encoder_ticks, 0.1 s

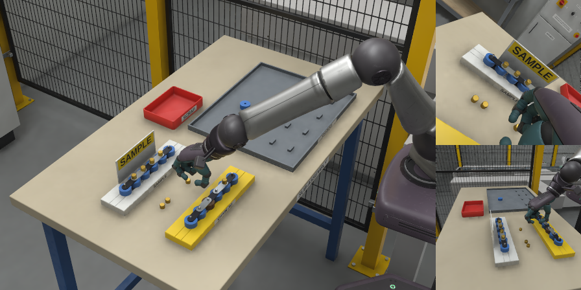R joints -50 40 -20 86 -24 28 61, 585 307 65, 1 1 -100, 100 -8 1, 12, tips 18 28 107, 17 66 108, 6 44 74, -10 41 66, -21 39 60. Torso joints 644. Camera -27 1287 1125, 37 -68 -63, -88 -48 0
1481,2504,1821,3031,1775,2370,2744,12,18,28,107,17,66,108,6,44,74,-10,41,66,-21,39,60,644

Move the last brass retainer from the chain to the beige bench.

1443,2426,1778,3166,1744,2320,2768,12,18,27,107,17,66,108,6,44,74,-10,40,66,-21,39,60,644
